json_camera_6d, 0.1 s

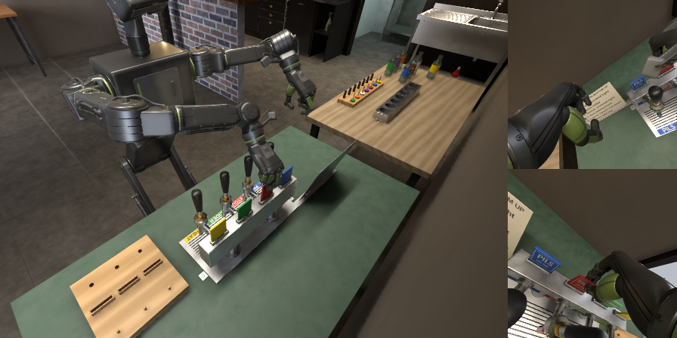R 44 46 779, -9 79 60, 72 47 -51, 1, tips 15 37 124, 23 53 126, 6 53 126, -10 43 56, -22 42 51. L 148 -193 868, -4 73 68, -74 -48 47, 17, tips 17 -24 106, 17 -70 108, 6 -43 74, -10 -40 66, -21 -40 59. Base. Camera 1590, 3 -73 -69
{"right": {"position": [0.044, 0.046, 0.779], "rotation": [0.691, -0.385, 0.611, 0.716, 0.474, -0.511], "gripper": 0.001, "thumb": [0.015, 0.037, 0.124], "index": [0.023, 0.053, 0.126], "middle": [0.006, 0.053, 0.126], "ring": [-0.010, 0.043, 0.056], "little": [-0.022, 0.042, 0.051]}, "left": {"position": [0.148, -0.193, 0.868], "rotation": [-0.676, 0.482, -0.558, -0.736, -0.483, 0.474], "gripper": 0.017, "thumb": [0.017, -0.024, 0.106], "index": [0.017, -0.070, 0.108], "middle": [0.006, -0.043, 0.074], "ring": [-0.010, -0.040, 0.066], "little": [-0.021, -0.040, 0.059]}, "base": [0.000, 0.000, 0.000]}

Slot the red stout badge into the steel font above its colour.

{"right": {"position": [0.042, 0.051, 0.779], "rotation": [0.697, -0.426, 0.578, 0.715, 0.474, -0.513], "gripper": 0.000, "thumb": [0.018, 0.052, 0.119], "index": [0.022, 0.044, 0.123], "middle": [0.005, 0.046, 0.122], "ring": [-0.011, 0.043, 0.056], "little": [-0.022, 0.042, 0.051]}, "left": {"position": [0.148, -0.192, 0.868], "rotation": [-0.676, 0.483, -0.557, -0.736, -0.483, 0.474], "gripper": 0.018, "thumb": [0.017, -0.023, 0.106], "index": [0.017, -0.070, 0.107], "middle": [0.006, -0.043, 0.074], "ring": [-0.010, -0.040, 0.066], "little": [-0.021, -0.040, 0.059]}, "base": [0.000, 0.000, 0.000]}
